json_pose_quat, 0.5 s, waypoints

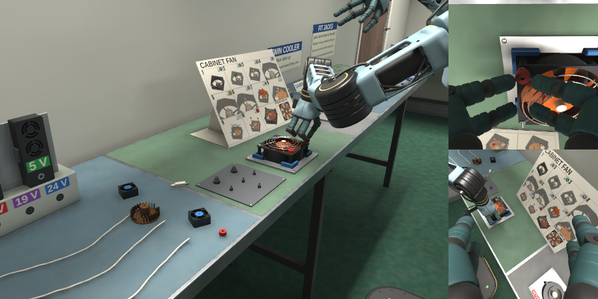R 433 -147 387, 50 63 -60, 82 -56 9, 112, tips 19 -66 131, 19 66 131, -19 66 131, -19 -66 131. L 456 112 52, 13 -1 -99, 1 100 0, 14, tips 19 15 109, 19 -15 109, -19 -14 109, -19 15 109. Base. Camera 25 1089 462, 55 -74 -39, -80 -60 0
{"right": {"position": [0.433, -0.147, 0.387], "rotation": [0.173, -0.782, -0.433, -0.413], "gripper": 0.112, "thumb": [0.019, -0.066, 0.131], "index": [0.019, 0.066, 0.131], "middle": [-0.019, 0.066, 0.131], "ring": [-0.019, -0.066, 0.131]}, "left": {"position": [0.456, 0.112, 0.052], "rotation": [0.067, 0.006, 0.998, -0.003], "gripper": 0.014, "thumb": [0.019, 0.015, 0.109], "index": [0.019, -0.015, 0.109], "middle": [-0.019, -0.014, 0.109], "ring": [-0.019, 0.015, 0.109]}, "base": [0.000, 0.000, 0.000]}

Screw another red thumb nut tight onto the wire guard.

{"left": {"position": [0.456, 0.113, 0.052], "rotation": [0.070, -0.035, 0.997, 0.003], "gripper": 0.005, "thumb": [0.019, 0.010, 0.109], "index": [0.019, -0.010, 0.109], "middle": [-0.019, -0.009, 0.109], "ring": [-0.019, 0.011, 0.109]}}
